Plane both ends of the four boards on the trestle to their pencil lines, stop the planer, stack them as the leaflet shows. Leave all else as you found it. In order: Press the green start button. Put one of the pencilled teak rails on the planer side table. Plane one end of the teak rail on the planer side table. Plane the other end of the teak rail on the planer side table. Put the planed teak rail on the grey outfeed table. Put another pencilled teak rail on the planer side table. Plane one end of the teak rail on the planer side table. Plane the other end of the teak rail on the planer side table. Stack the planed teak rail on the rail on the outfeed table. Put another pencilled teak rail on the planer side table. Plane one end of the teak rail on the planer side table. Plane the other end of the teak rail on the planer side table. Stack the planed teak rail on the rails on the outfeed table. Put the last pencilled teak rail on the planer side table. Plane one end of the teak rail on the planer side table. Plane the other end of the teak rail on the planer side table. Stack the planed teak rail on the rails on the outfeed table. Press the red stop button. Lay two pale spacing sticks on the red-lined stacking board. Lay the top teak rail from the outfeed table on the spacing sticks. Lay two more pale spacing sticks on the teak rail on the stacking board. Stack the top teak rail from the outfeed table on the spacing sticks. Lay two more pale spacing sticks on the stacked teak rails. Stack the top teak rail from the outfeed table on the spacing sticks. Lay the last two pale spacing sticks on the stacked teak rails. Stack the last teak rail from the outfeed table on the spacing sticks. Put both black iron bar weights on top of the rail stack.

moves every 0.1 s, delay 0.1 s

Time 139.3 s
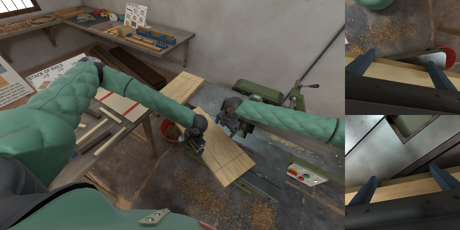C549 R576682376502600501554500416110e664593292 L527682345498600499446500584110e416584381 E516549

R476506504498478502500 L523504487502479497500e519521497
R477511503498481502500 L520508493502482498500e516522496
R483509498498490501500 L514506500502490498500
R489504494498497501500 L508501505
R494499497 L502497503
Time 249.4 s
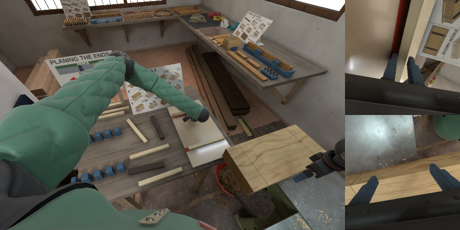C549 R641659303500600500406500467110e690560195 L529694429476564573480423561022e443579386 E516549

L500496496
L501493494
L501491492500500500528
L502489491
L502486489
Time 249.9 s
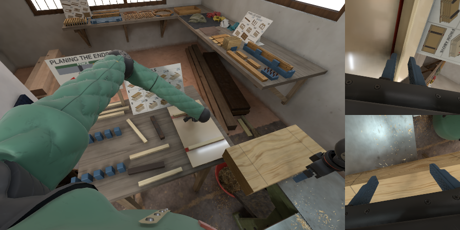C549 R641659303500600500406500467110e690560194 L530691426476564573480423561036e443578386 E516549

L504475485e504489502
L505466482e504482503
L504468484
L502479489
L500490495
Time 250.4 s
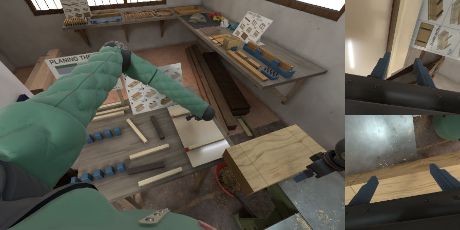C549 R641658303500600500406500467110e690559195 L533678418477564573480423561050e442570387 E516549

hold
hold
L499498499
hold
hold
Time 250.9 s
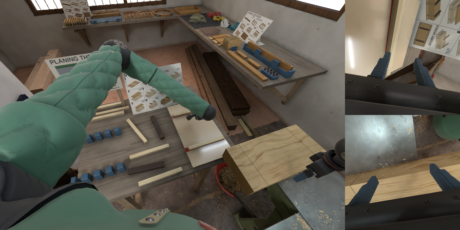C549 R641658303500600500406500467110e690560194 L533677418476564573480423561050e442569387 E516549

hold
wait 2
L512494496496503502540
L526489492492507503540e522494500
L543481487487511505540e530487500
L553477483484514507531e536484499
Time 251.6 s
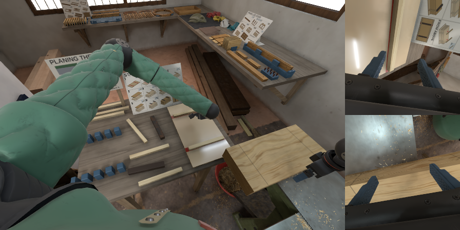C549 R641659303500600500406500467110e691560194 L539675416478568570485427566080e446567387 E516549

L560474480482517508500e542486497
L559475479482518508500e541489496
Re501504505 L558477476481520507500e541491494
L557480471481523507500e539497493
L556479468483526506500e539497491
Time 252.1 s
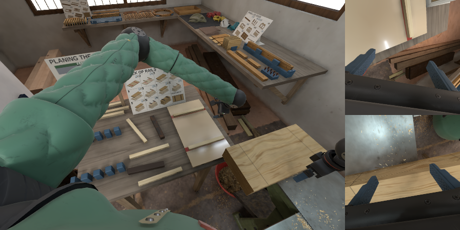C549 R641658303500600500406500467110e690559195 L570662405486585550520453586110e464558386 E516549

Re501502506 L554486461483528505500e539505490
L552487459483529503500e536507490
L549492455483531503500e535513489
L545490456484531502500e535513488
L544492454485531502500
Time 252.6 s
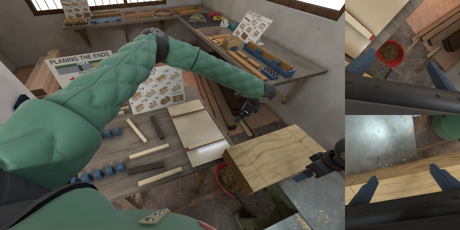C549 R641659303500600500406500467110e690560195 L599655385497597525567484573110e482557382 E516549

L541496455485530501500
L537500458486528501500
L521508475492517500500e528521486
L507515490497507500500e515515491
L498510500
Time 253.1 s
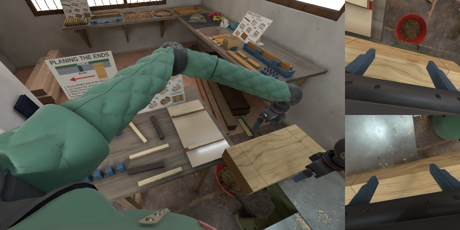C549 R640659303500600500406500467110e689560195 L619656363500600500594500533110e497566375 E516549

L498502500
hold
hold
R499508497 L498508497
R498518496 L498517495
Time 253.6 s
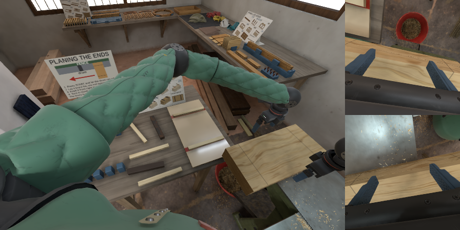C549 R640658303500600500406500467110e690560195 L620658363500600500595500532110e498567374 E516549

R498525500 L499524494
R497526504e502510520 L500525493
R495515508e502507522 L501516491
R494504511e502506519 L502505489
R494498509 L501498489
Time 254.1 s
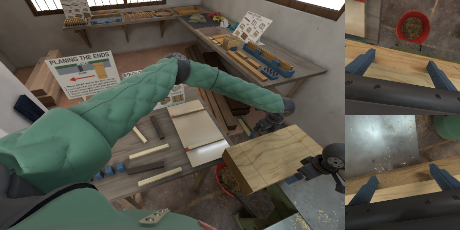C549 R639670304500600500405500467110e690563201 L620670360500600500595500532110e500575372 E516549

R495496507 L501496489
R494487509 L499488489499499499500
R492479513502497501500 L493479491499497499500
R485479525502490501500 L475479497499490499500e483492509
R477487536502483501500 L457487503498483498500e465493516
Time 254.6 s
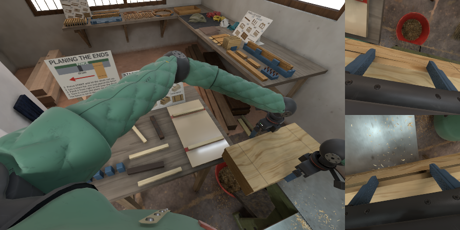C549 R638667306500600498406500465110e690563203 L618667360499600502594500535110e497572373 E516549

R472492544502480501500 L448493506497480498500e457499517
R470493547502479501500 L447494506498479498500e456501515
R468492549502478502500 L448494505498478498500e454500513
R466493549502478502500 L449494504498478498500e453501511
R464493550502478502500 L451494503498478498500e456503508
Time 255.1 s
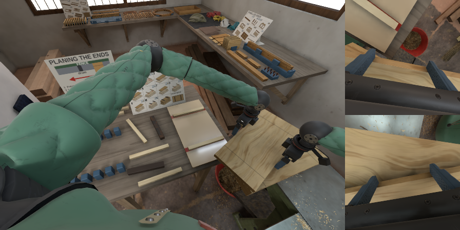C549 R630665323502600498423500437110e691570224 L593665367499600502577500563110e471567383 E516549

R460494552503477502500 L450494503498477498500e452501507
R457493553503478502500 L451494504499478498500
R454494552502479502500 L454494505499479498500
R454494551502480503500 L458494506498480498500
R452496550502480503500e475510564 L460495506498480497500e460502498
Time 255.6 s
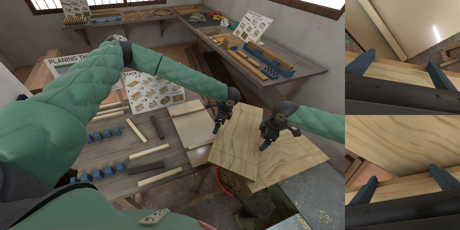C549 R613664350502600498459499409110e685576254 L560665374498600502541499591110e443565387 E516549

R452496548502481502500e472508563 L463495506499481497500
R451495546502482502500e470510559 L465494506499482498500
R450496544501482503500e467511557 L467495507499482498500
R448496544501483503500e464509557 L468495508499482497500
R446497544501483503500e461509556 L469495510500483497500
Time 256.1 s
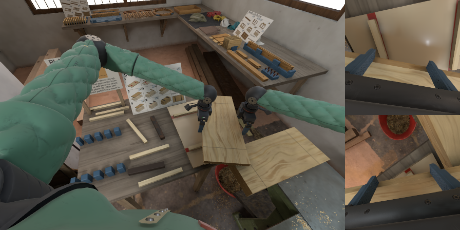C549 R594666375502600498494499400110e673580282 L537666378498600500505500600110e420564385 E516549

R446497542502483502500e459509553 L471495511500483497500
R446497541501483502500e457509550 L472495511500483497500
R448501536501485503500e457511545 L475499510500485497500
R460516523501490503500e464517532 L486514508500489497500
R473533511501494503500e472523520 L496530505500494498500
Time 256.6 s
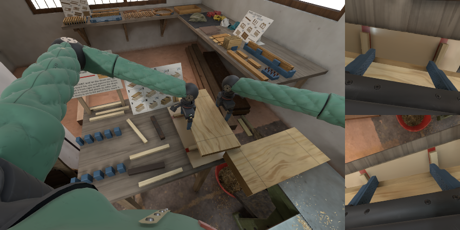C549 R573667398503600499526499403110e655582307 L517668383498600500474500597110e401565380 E516549

R484542501 L506539503
R489541497 L509538502
R489533495500500503500 L510529501501500497500
R488520495 L509518501
R488509496 L509506501
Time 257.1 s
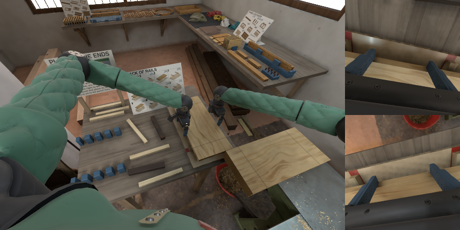C549 R569687402502600500531499405110e647592311 L514688384497600499469500595110e402577378 E516549

R488502495 L508500501
R488498496
hold
L509498501
hold
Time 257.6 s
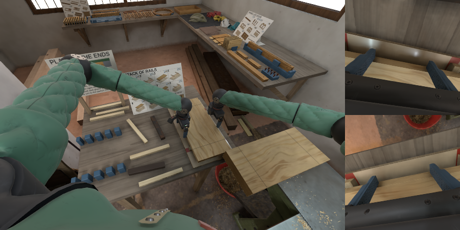C549 R569692403502600500531499405110e646595312 L514692385498600500469500595110e403579379 E516549

R490498496 L507498501
R499497499 L499498498
R507495502 L490495495e492497498
R509484502 L489485494
R502472498500500501460 L492472496500499499460
R486463491500500501460e500486506 L483464492497493498460
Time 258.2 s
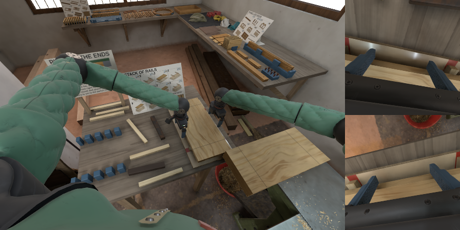C549 R571689404500600500531500405110e648594310 L511689384500600500469500595110e399577377 E516549

R469462484500500501460 L468464487495487497460
R453471476500501501469 L453474482493481495471
R443484471 L442487478491477494500e435496466
R438491469499501501500 L437493477490475493500
R439491469 L438493477490475493500
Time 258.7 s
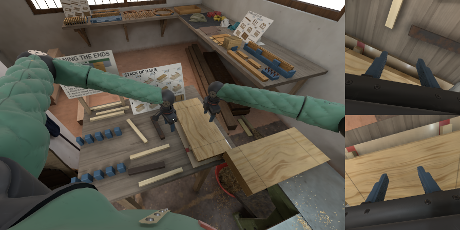C549 R556675396499600500530501405062e646589314 L496675378506600493449509585062e372570367 E516549

R441492469e473508519 L440493476491476494500
R443493469500500501500e470507520 L441493477491476494500
R443493469e467510520 L442493478490475494500
R442494468e463512521 L441493481490474494500
R442496468e460512521 L440494484490474494500
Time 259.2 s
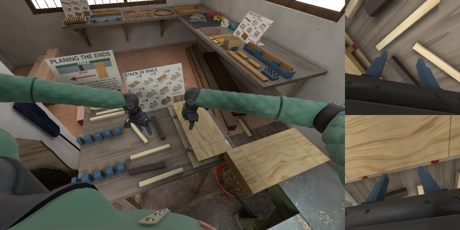C549 R521671379498600500530501404062e634593324 L460672365527595482417532545062e337567335 E516549

R441497467499499500500 L437494488490472494500
R442497467 L437494494490471494500
R443498468500499499500 L438495500490470495500
R443499468501498499500 L440496506489469496500
R444499468 L439498511489468496500
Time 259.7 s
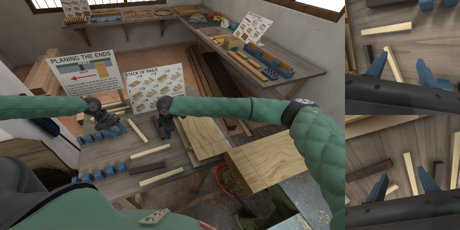C549 R490669362499600499531500405062e613598335 L427669362546587485411545491062e317559299 E516549

R457498476500499499500 L442498517490469496500
R471498483e477505506 L443499522489468497500e494496478
R485498490e481501505 L444500528489467498500e497500486
L447500531490468498500
L448501532489469498500
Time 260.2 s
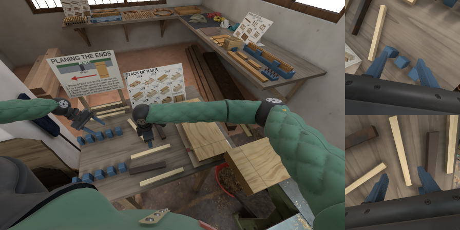C549 R469669351500600500532500405062e595602340 L395670373557582500439542433062e312554281 E516549

L448501535489469499500
L447502537489468499500
L446502538489467499500
L447503537490467499500
L450502535490469499500
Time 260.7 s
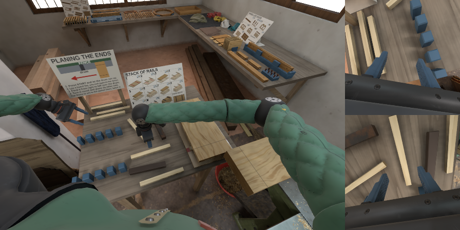C549 R469669351500600500533500405062e594602340 L365671393555582516491525404062e312553281 E516549

L461501527492476500500
L473500519495483500500
L487499509498491501500
L497498502
hold
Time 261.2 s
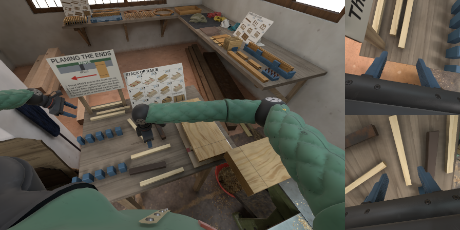C549 R469669351500600500533500405062e595602340 L346673406548584526530512405062e314554286 E516549

hold
R500499499
hold
R501499499 L502498498
R502499498 L503498498
R502499498
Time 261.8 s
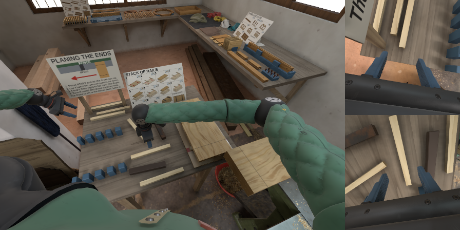C549 R469669351500600500533500405062e595602340 L346673406547584526530512405062e314554286 E516549

hold
hold
R501511499500500500480 L506508502500500500480
R501525499 L513521506
R501543499 L522536511
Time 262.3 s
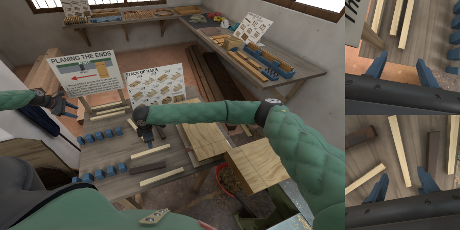C549 R470673351500600500533500405050e595603340 L348676407547584526530512405060e314555288 E516549

R501554499 L528544515500500500500
R501554498 L527545514e519521549
R500542499 L521534510
R500527498 L514519506
R501511498501500500460 L507509500500500500460
